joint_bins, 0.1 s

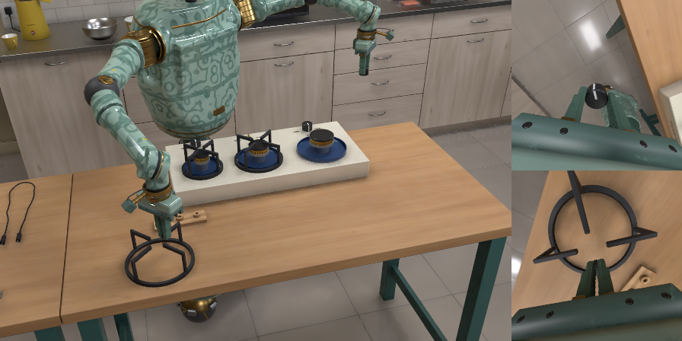R joints 98 62 -117 57 -98 83 -129, 495 -569 77, 0 0 -100, -99 -13 0, 6. L joints 117 74 -116 91 126 -100 59, 454 486 176, 1 1 -100, 21 -98 -1, 34. Torso joints 356. Base. Camera 1408 -1228 947, -56 63 -53, 76 65 -4

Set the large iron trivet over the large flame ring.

126 127 128 126 129 127 128 0 127 126 128 143 125 131 133 55 130 128 128 128
